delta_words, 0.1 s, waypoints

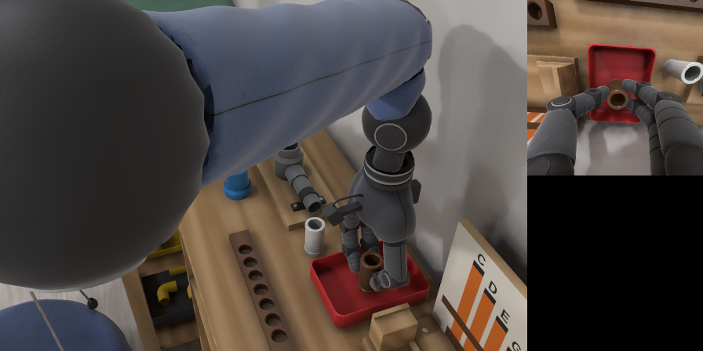R 137 630 512, -1 100 0, -32 0 95, 18, tips 0 -20 176, 15 20 178, -15 20 178. Camera 1466, -2 66 75, 100 3 0

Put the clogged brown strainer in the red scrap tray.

R right 1 down 12 near 1 tipaway 0 close 14t500511496i500491497m500493498
